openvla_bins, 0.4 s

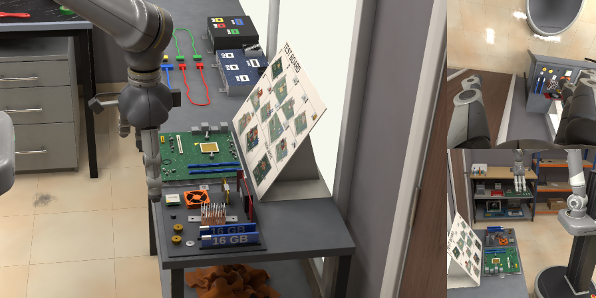R -146 28 1428, -3 85 52, -23 -51 83, 152, tips 0 -93 176, 30 118 163, 0 90 178, -30 118 163. Camera 1106, 3 -85 -52

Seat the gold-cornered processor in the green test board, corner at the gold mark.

129 124 143 128 133 131 230 128 137 128 128 129 127 128 118 128 128 129 127
